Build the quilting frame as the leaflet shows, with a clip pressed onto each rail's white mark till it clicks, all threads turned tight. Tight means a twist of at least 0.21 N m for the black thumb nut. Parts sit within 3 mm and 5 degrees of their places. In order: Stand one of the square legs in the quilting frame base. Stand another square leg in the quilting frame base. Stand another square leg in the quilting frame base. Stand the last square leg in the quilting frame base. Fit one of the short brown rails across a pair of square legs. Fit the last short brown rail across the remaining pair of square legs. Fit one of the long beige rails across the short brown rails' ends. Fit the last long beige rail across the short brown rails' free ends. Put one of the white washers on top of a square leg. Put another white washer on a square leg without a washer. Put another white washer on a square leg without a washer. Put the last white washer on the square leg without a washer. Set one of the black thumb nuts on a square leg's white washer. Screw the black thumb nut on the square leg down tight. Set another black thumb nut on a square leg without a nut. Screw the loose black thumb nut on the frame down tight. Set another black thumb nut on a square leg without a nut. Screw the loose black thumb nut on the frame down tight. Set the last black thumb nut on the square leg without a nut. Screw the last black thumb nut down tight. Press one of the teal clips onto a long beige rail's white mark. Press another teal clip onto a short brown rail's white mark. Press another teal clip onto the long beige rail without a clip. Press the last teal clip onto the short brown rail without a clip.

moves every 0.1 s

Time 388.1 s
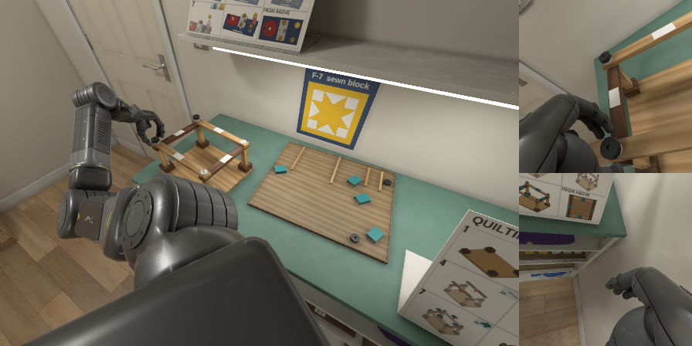C546 R607603179476597492592525529096t515488623i521606624m504606625r487607622l472604602e560559106 L408611402501600500466501406038t515480624i524427625m506427625r490460563l478460558e414592311 E562546

L502484499r500500502
L511478495500502501500r500500502l501500501
L528480488500506501500r500500502e496499493
L543487481500510500500e498506488
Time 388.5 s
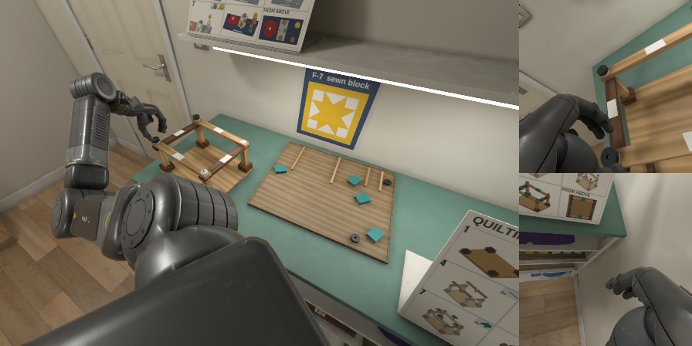C546 R607602179476597492592525529096t515488623i521606624m504606625r487607622l472604602e560559106 L415604399500600501461501408038t515480624i524427625m506427625r490460565l479461559e413590310 E562546

L552493476499513500500
L555496475499515499500
L556499475499516499500
L557500475500517499500
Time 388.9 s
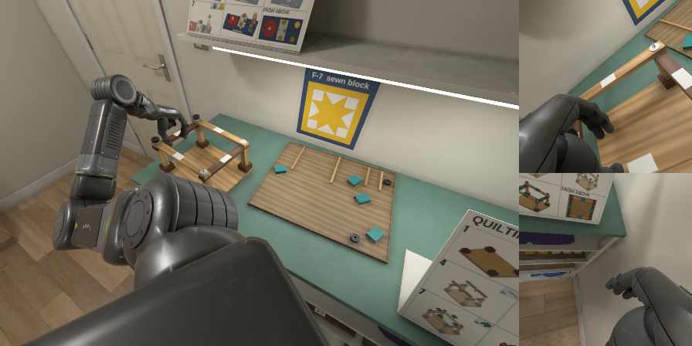C546 R607602179476597492592525529096t515488623i521606624m504606625r487607622l472604602e560559106 L436603389500600500443500418038t515480624i524427625m506427625r490460566l479461559e413594306 E562546

L557501475500518500500
L555501475499519500500
L556501475499520499500
L556502476499521499500
